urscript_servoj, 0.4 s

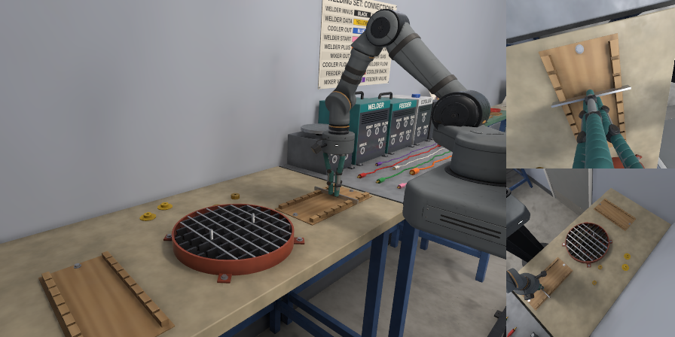R joints 48 -52 38 118 -7 28 57, 493 -94 29, -1 0 -100, -87 -50 1, 11. Torso joints 792. Base. Camera -124 810 440, 72 -63 -30, -66 -75 -1
servoj([0.8425, -0.9145, 0.6640, 2.0642, -0.1280, 0.4850, 0.9989])
rq_move(234)
set_torso([0.792])
set_base([0.000, 0.000, 0.0000])

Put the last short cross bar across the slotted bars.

servoj([0.8335, -0.9068, 0.6049, 2.0694, -0.1442, 0.5464, 0.9840])
rq_move(255)
